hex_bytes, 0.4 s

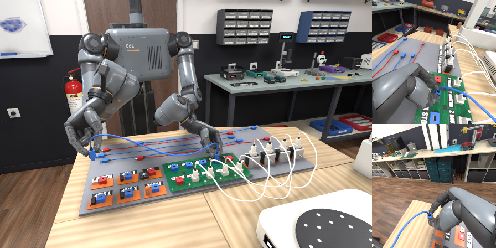R -235 266 448, 40 70 -59, -91 24 -33, 0, tips 14 35 123, 24 58 125, 6 45 63, -14 43 57. L 101 397 634, 27 71 -65, -77 -24 -59, 0, tips 13 -34 123, 24 -56 124, 6 -45 63, -14 -43 56. Base. Camera 444, 0 41 91, 100 1 0

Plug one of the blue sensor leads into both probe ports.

800800800800800800FFF80080080080080080080080080080080080083E82379E7F97F77FFFFF7B293A8748196D3896800800800800800800800800800
